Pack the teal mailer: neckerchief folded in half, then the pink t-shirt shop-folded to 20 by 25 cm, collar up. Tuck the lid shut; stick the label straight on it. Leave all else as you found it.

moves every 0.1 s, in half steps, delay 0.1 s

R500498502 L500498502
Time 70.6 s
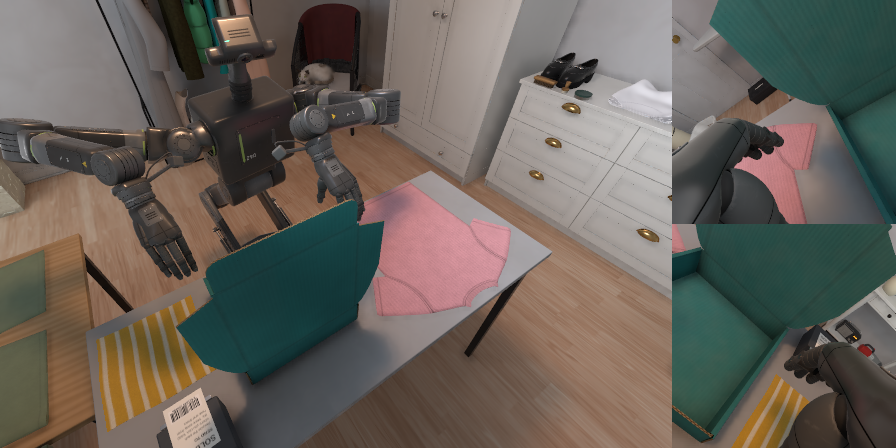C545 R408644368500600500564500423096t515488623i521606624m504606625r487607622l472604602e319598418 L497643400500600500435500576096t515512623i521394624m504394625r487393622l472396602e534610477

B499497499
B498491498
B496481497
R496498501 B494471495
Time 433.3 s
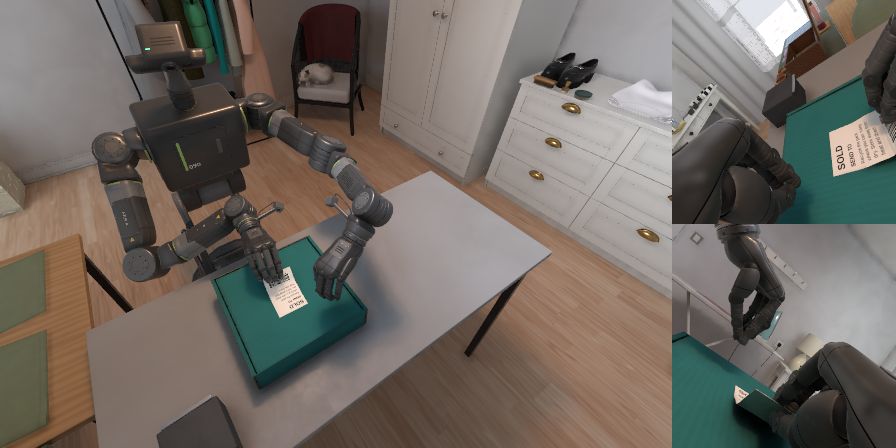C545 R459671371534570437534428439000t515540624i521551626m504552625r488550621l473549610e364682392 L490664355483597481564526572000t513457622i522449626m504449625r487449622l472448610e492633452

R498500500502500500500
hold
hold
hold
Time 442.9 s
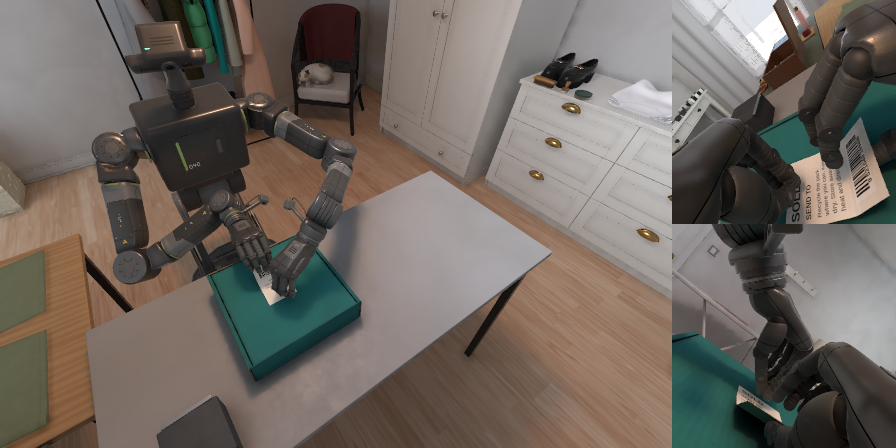C545 R451671379539570440540429442018t515529625i521562626m504562625r488562622l473564610e356684391 L462674364483597481564526572000t513457622i522449626m504449625r487449622l472448610e500644464

hold
hold
hold
hold
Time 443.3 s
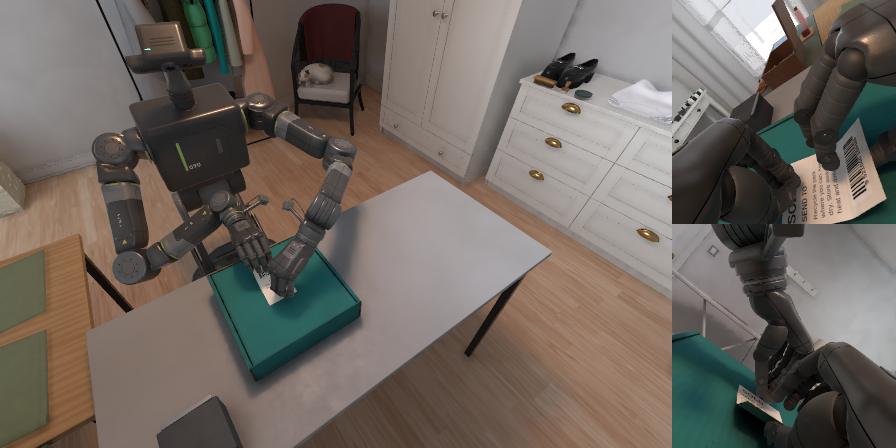C545 R451671379539570440540429442018t515529625i521562626m504562625r488562622l473564610e356684391 L462674364483597481564526572000t513457622i522449626m504449625r487449622l472448610e501644465

hold
L498500502
L498502502
L498504502
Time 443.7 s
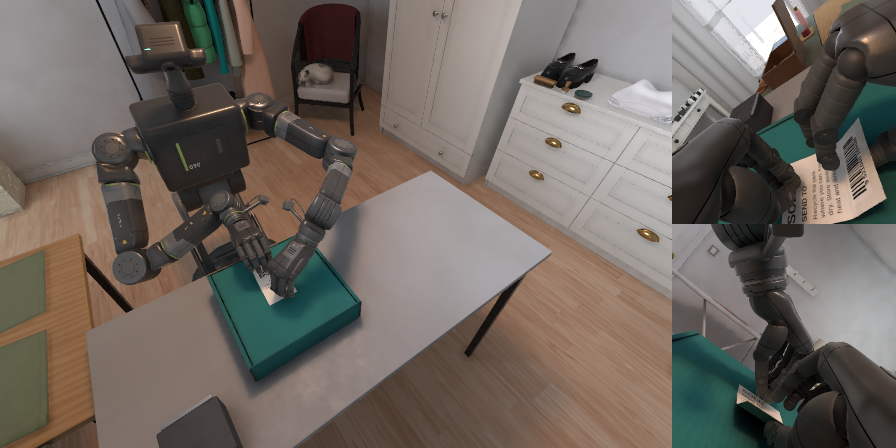C545 R451671379539570440540429442018t515529625i521562626m504562625r488562622l473564610e356684391 L462675364483597481564526572000t513457622i522449626m504449625r487449622l472448610e501644465

L498506500
L498506500
L498506502
L500506502
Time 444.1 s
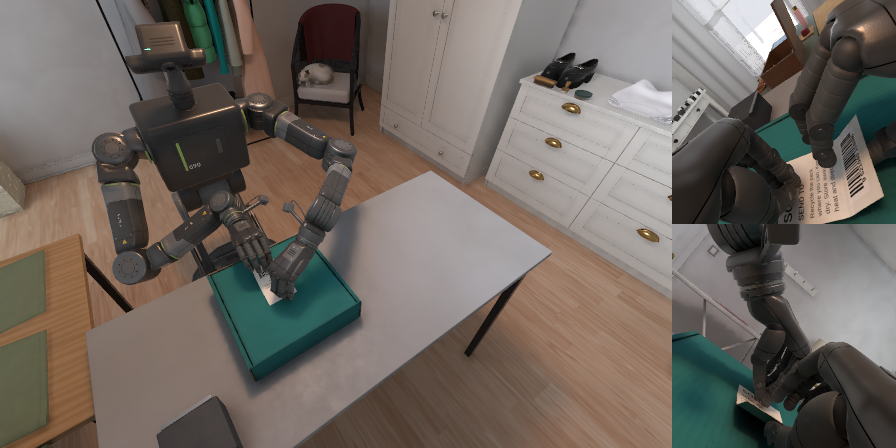C545 R451671379539570440540429442018t515529625i521562626m504562625r488562622l473564610e356684391 L462676364483597481564526572000t513456622i522449626m504449625r487449622l472448610e500645464

hold
L500506502t501496499i500504498m500502499
Lt501492498i499506498m500503499
Lt502492498
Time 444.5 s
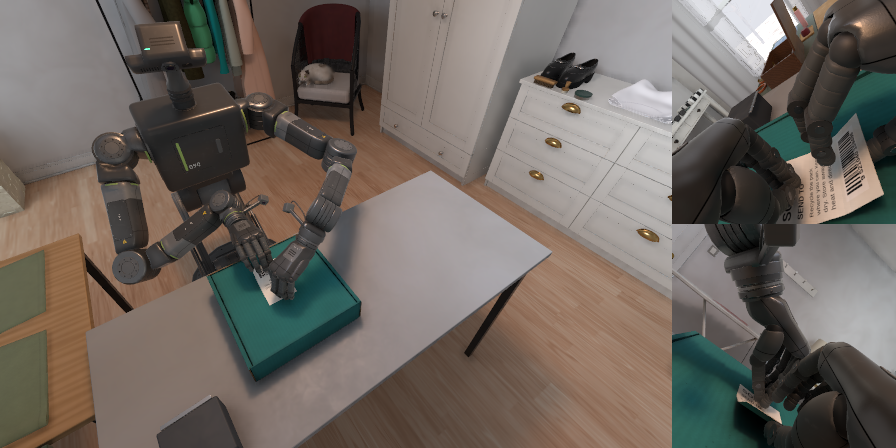C545 R451671379539570440540429442018t515529625i521562626m504562625r488562622l473564610e356684391 L462676364483596480564526572000t513455622i522449626m504449625r487449622l472448610e500645465

hold
Rt499500500 L500508502t502493498
hold
hold
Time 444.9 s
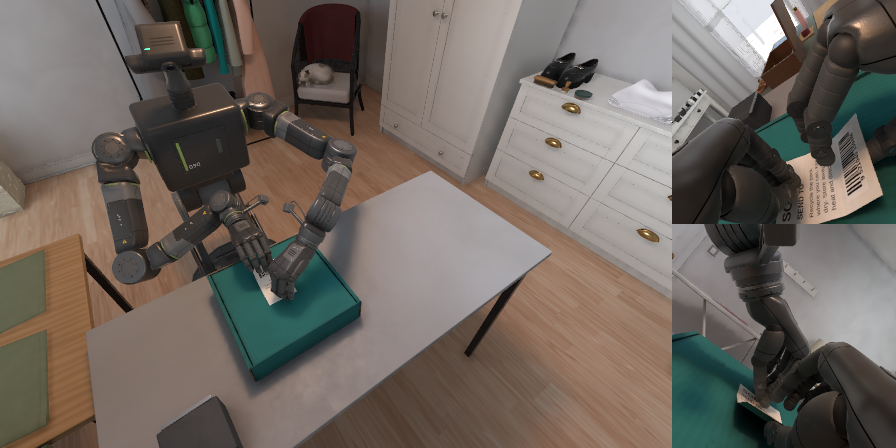C545 R451671379539570440540429442018t515529625i521562626m504562625r488562622l473564610e356684391 L462676364483596480564527572000t513454622i522449626m504449625r487449622l472448610e500645465

Lt503492498i498507497
L500506500
hold
Lt503494498i499507497
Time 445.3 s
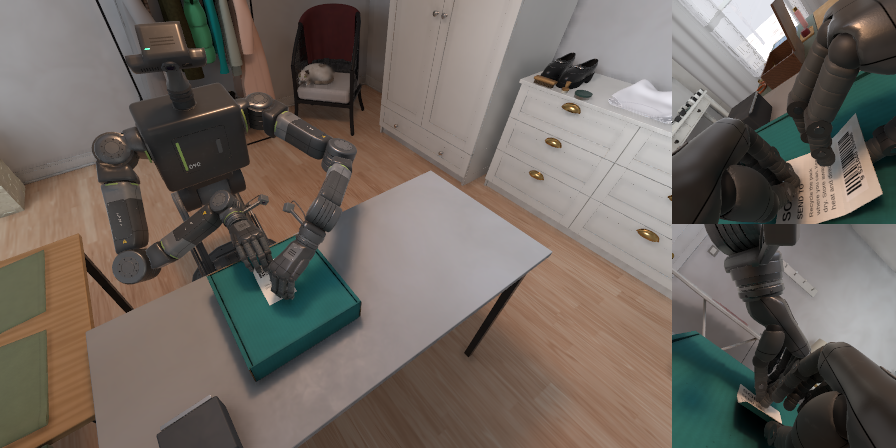C545 R451671379539570440540429442018t515529625i521562626m504562625r488562622l473564610e356684391 L462676364483596480564526572000t513453623i521448626m504449625r487449622l472448610e500645465

hold
hold
R498498504 Lt503493498
R495498505 Li499508497
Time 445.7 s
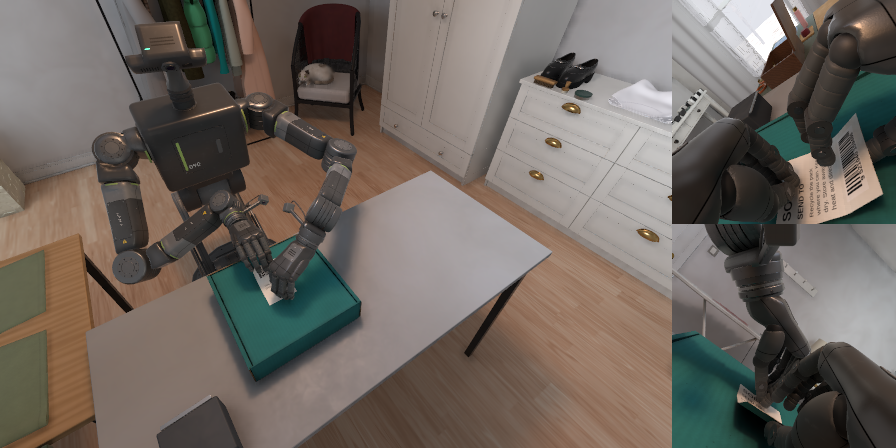C545 R451671379539570440540429442018t515529625i521562626m504562625r488562622l473564610e356684391 L462676364483596480564526572000t513453623i521448626m504449625r487449622l472448610e500645465

R493500509
R490498513 Lt503494498
R488498519t500499500 Lt502495498i499507497
R485496522
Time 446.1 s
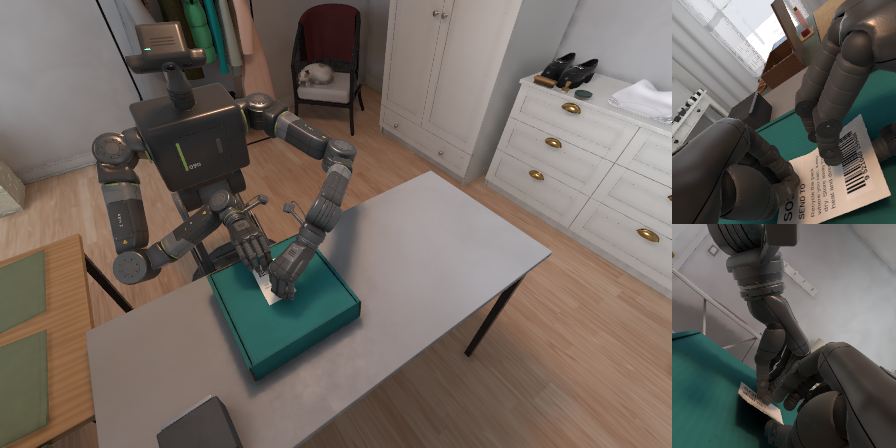C545 R450672381539570440540429442017t515530625i521562626m504562625r488562622l473564610e355685392 L462676364483596480564526572000t513453623i521448626m503449626r487449622l472448610e500645464

R485496522 Li499508497
R485496520 Lt503493497m501504498
R488496519t500502500
R488496519 Lt503493498
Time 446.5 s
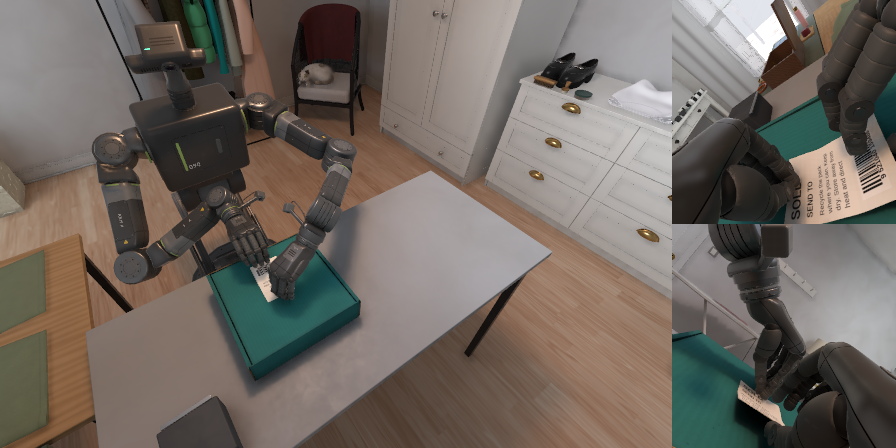C545 R448671385539570440540429442017t515529624i521562626m504562625r488562622l473564610e355686393 L462676364483596480564526572000t513453622i521448626m504449625r487449622l472448610e500645464

R488496517e500500500 L498508504
R490496515
R493496511
R495496507 Lt503494498
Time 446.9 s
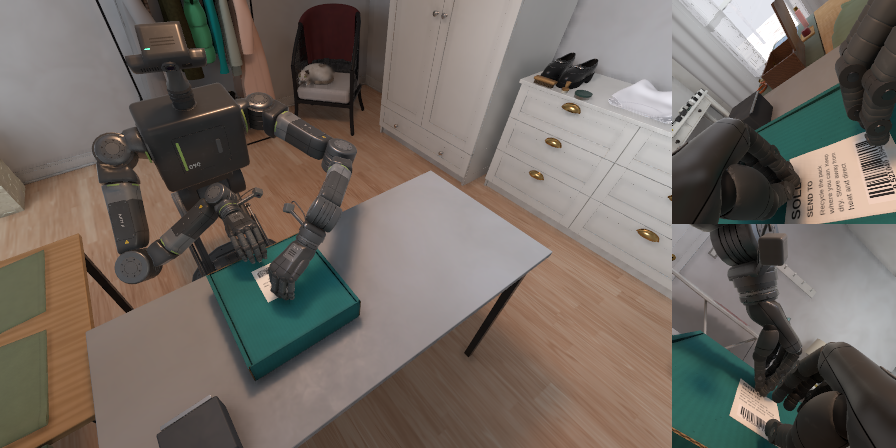C545 R446671388539570440540429442016t515531624i521562626m504562625r488562622l473564610e355686393 L462676364483596480564527572000t513452623i522447626m504448626r487449622l472448610e500645465

R495498505
hold
hold
hold
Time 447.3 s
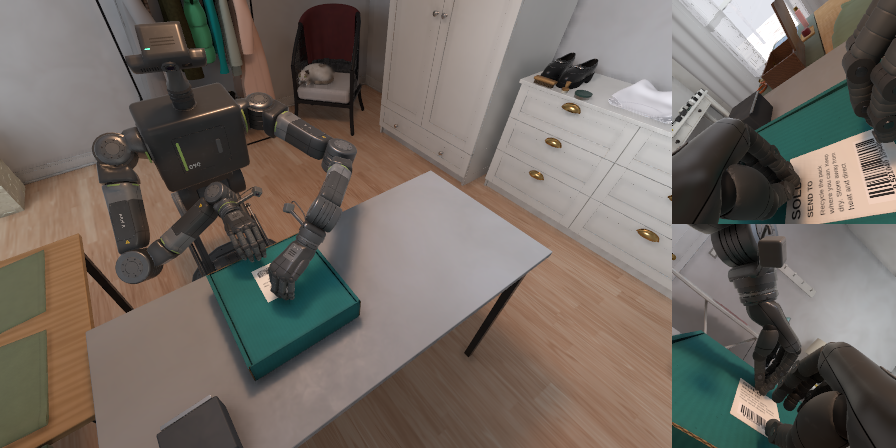C545 R445671389539570440540429442016t515531624i521562626m504562625r488562622l473564610e355686394 L462676364483596480564527572000t513452623i522447626m504448626r487449622l472448610e500645465

R500496498504500501500t500505500i500494500m500495500r500495500l500494500 L498502502
R503492494506500501500 L498498502
R507490491508500503500t500505500i500494500m500495500r500494500l500494499 L500492500m500504498
R507490491508500503500t500505500i500494500m500494500r500494500l500493499 L500484498t502495498
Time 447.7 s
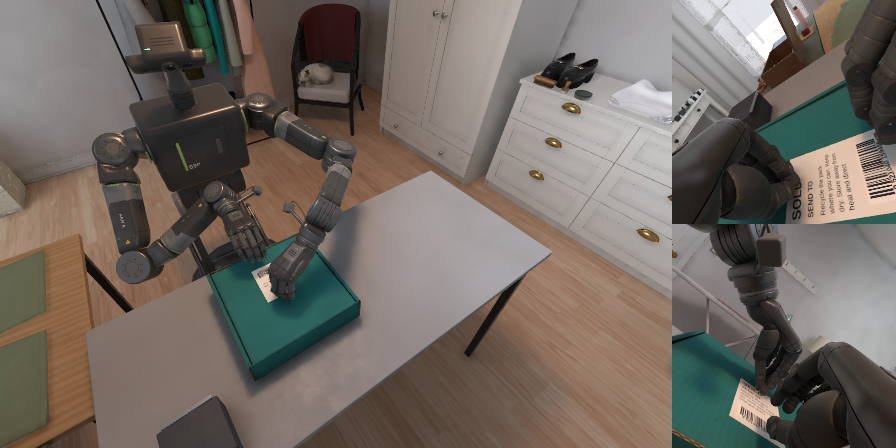C545 R446670387538573443540431440006t515536625i521557626m504557626r488558622l473558610e356686393 L462676364483597481564526572000t514453623i522447626m504448626r487449622l472448610e500645464

R509490489509500505500t500505500i500494500r500494500 L503480494t502496498i499507497
R510488485509500505500t500505500m500494500r500495500 L503484494t503495498i499508497
R512488483511500505500t500502499i500497499m500499499 L507490493500496500500t503494498i499508497
R512490483513500506500t501506498i500495498m500497499 L509492491500492502500
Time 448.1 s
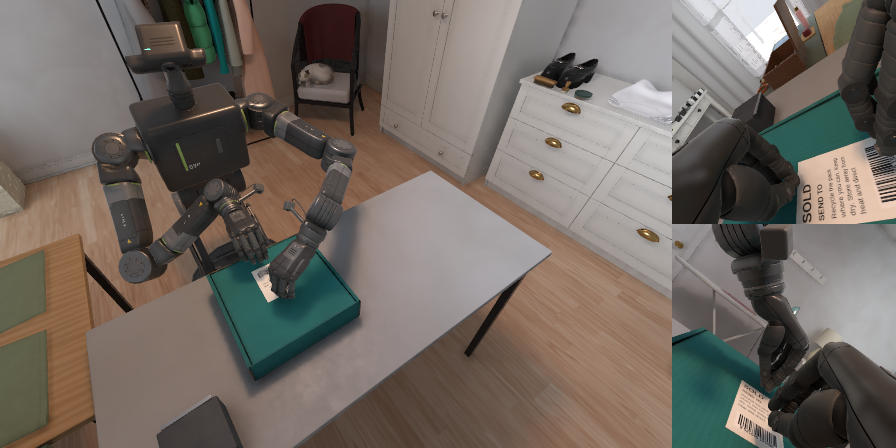C545 R448668385535578448543437435000t515540625i521552626m504551626r488551622l473553609e360684393 L463673362483597481564526573000t513453623i522448626m503448626r487449622l472448610e500644463

R514492482515502508500t501511496i499493497m500497498 L514492488500492502500t503493498
R515492480515502508500t501507498i499496498m500498499e521482491 L518492484498492500500
R517492478515500508500t501504499i500497499m500499500 L521492480498490500500t502501500i499504499m501502499
R515496476517500508500i500497499 L523494479498490500500t502502500
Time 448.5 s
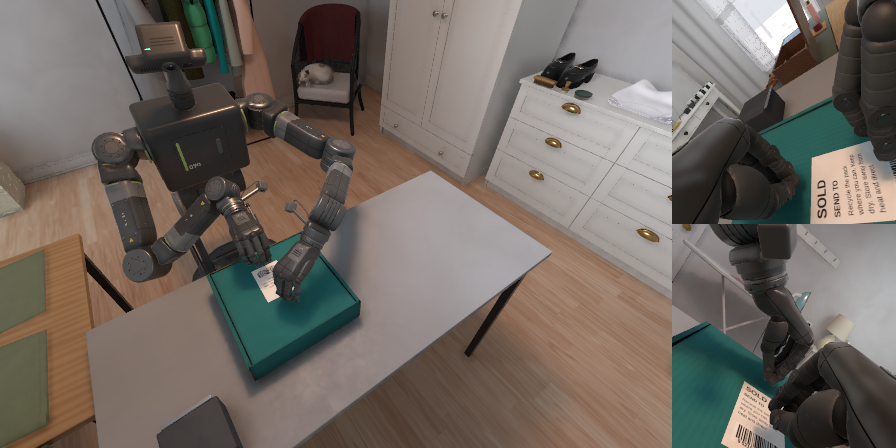C545 R452667381531585456546447429000t515542624i521551625m504550625r488551622l473553609e364681391 L467672359483596479559527576000t513453623i522447626m504448626r487449622l472448610e499643462

R515498476519498508500t501504499 L525494479498490502500t501502500i500504499m500502499
R517500476519498508500 L527494477498490502500
R519500476517500506500 L527496477498490500500i500503499
R517502474517500508500 L525498477500490500500
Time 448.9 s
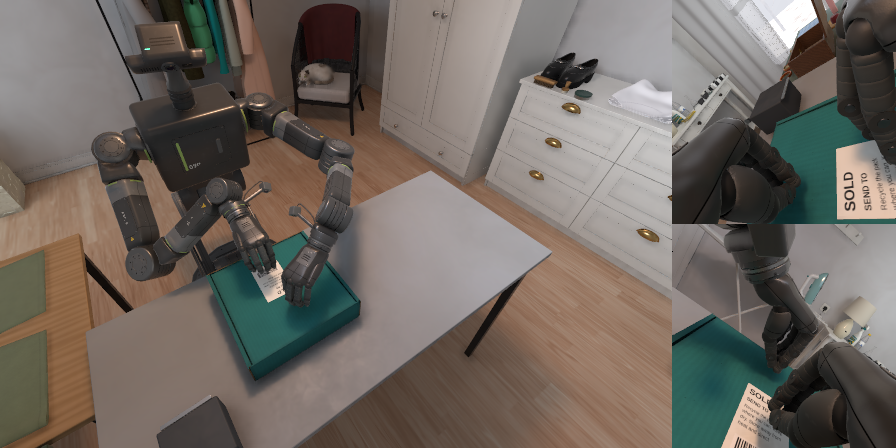C545 R455668376526591468549459423000t515542624i521552626m504550625r488551622l473553609e368678391 L473672354484596477553528580000t513455623i522448626m503449626r487449622l472448610e497642460

R517506474517500508500 L525498479500490500500
R517506474517498508500t500503499 L523500481498490500500
R515506476517498506500e513478490 L520502482498490500500
R515506478515500506500e510474483 L520504484498492502500
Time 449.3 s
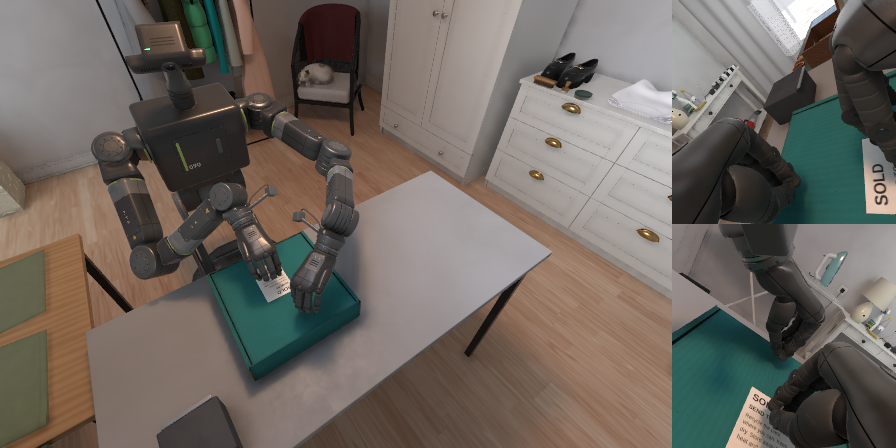C545 R459670371520596480552472419000t515542624i521552626m504550625r488551622l473553609e372675390 L478672350485596475548529583000t513455623i522448626m503449626r487449622l472448610e495642457

R513506479515500506500e508472483 L518504484498492502500
R512508481513498506500e508474487 L516508486500492500500i500502499
R512508481513498506500e506476487 L514508488500494500500t501500499
R510510483511500505500e505478489 L513508490500494500500
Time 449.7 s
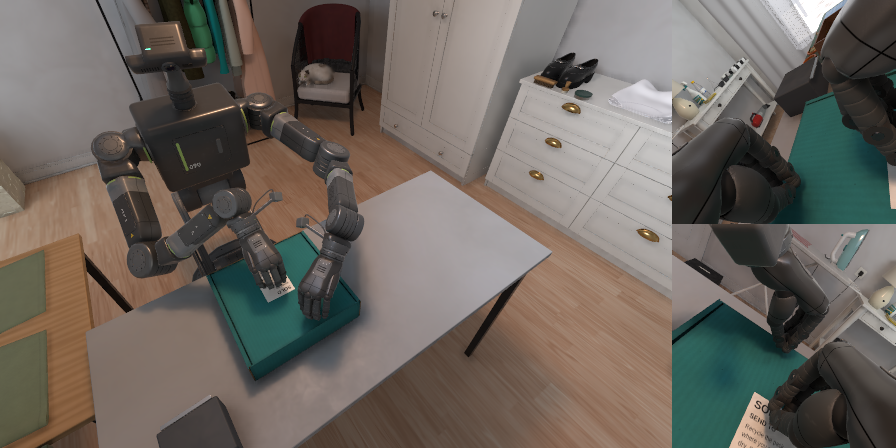C545 R462672368516598490553483417000t515541624i521551626m504550625r488551622l473553609e373670387 L481674347486596474543529585000t514455623i522448626m503449626r487449622l472448610e493642455

R508512485511500505500e503482488 L511506489498494500500
R508508487508500503500t501504499e501482490 L509504491
R505510489508500503500 L507504493500496500500
R503506492 L507502495
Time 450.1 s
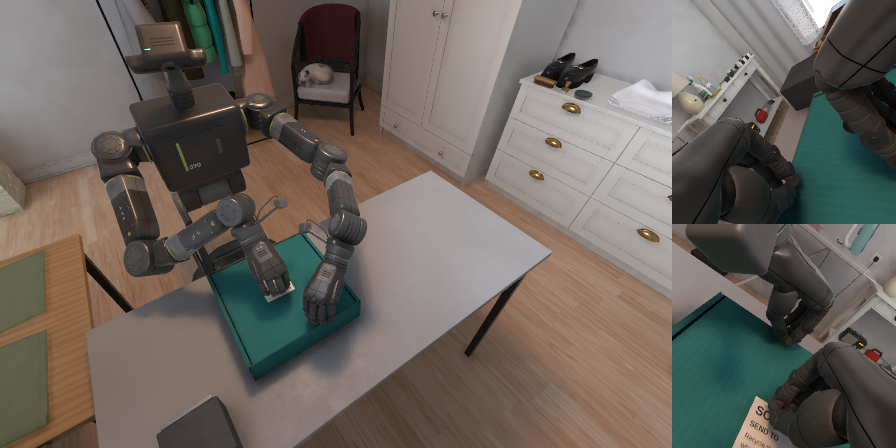C545 R463674365513599496553490416000t515542624i521551626m504550625r488551622l473553609e374666385 L484675344486595473541530586000t514456622i522449626m503449625r487449622l472448610e492642453

hold
R500498500500498500500 L500498502498500500500
hold
hold
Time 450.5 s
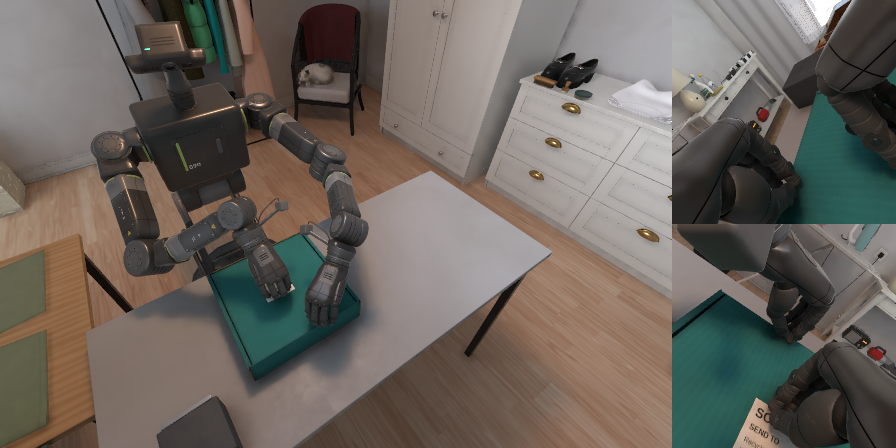C545 R464675364512599498554491416000t515542624i521552626m504550625r488551622l473553609e374666385 L485676344486595473540530586000t514456622i522449626m503449625r487449622l472448610e492642453

L498498502
Ri500497499 L498500502
L498504502
L498506502
L498508502t501498500i499503499m501502499
L498510502t501494498i499505498m501503498
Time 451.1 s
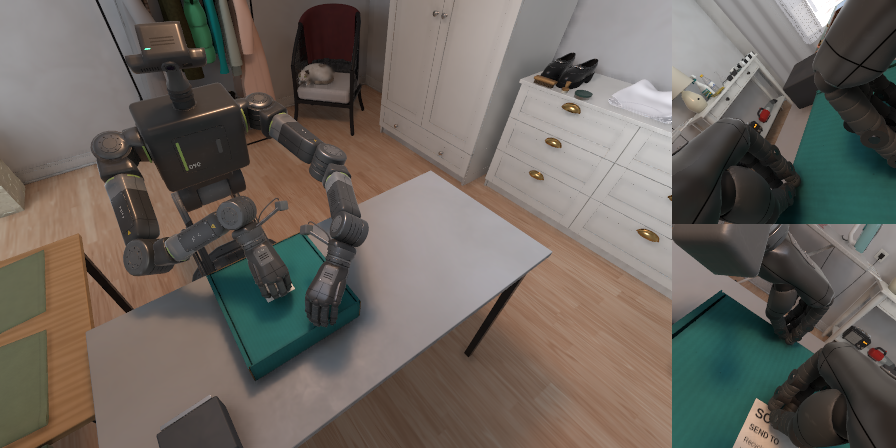C545 R464675364513599497554491416000t515542624i522552626m504550625r488551622l473553609e374666385 L485676344486595472540531586000t514455622i522448626m504449625r487449622l472448610e491642453

Lt502492498i499506498
hold
L496510501i498507498m500504499
hold
Lt502493498i498508497
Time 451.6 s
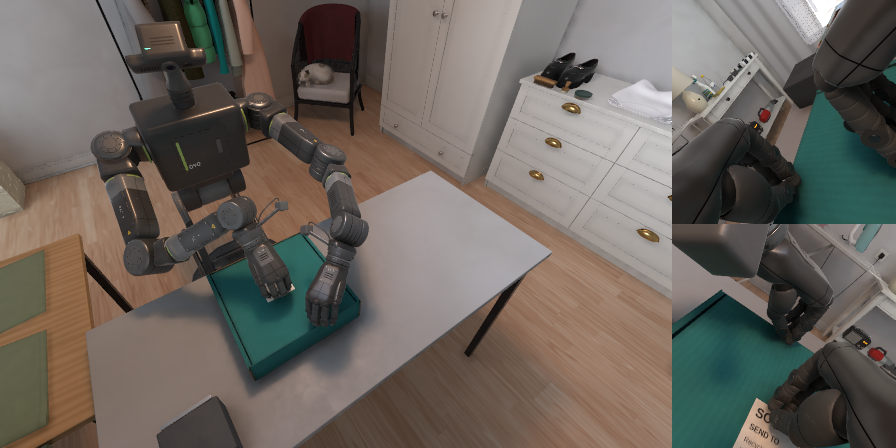C545 R464675364512599497554491416000t515542624i522552626m504550625r488551622l473553609e374666385 L485676344486595472540531586000t514453622i522448626m504449625r487449622l472448610e491643453

hold
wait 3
Ri499496499
hold
hold
